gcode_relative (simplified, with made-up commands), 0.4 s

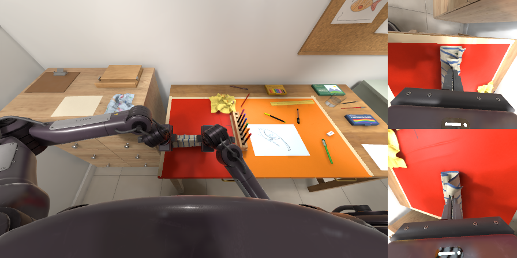R 438 -43 843, 42 14 -89, -90 -1 -43, 2. L 441 105 843, 42 -14 -90, 90 1 43, 2. Base. Head 0 56. Camera 126 1 1408, 56 0 -83, 0 -100 0

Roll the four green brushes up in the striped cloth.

T1 G91 G1 X-26.8 Y0.5 Z-11.3 A0.4 B-3.5 C-0.4 S3.0
T2 G91 G1 X-26.5 Y0.9 Z-11.5 A-0.1 B-3.0 C0.1 S2.7
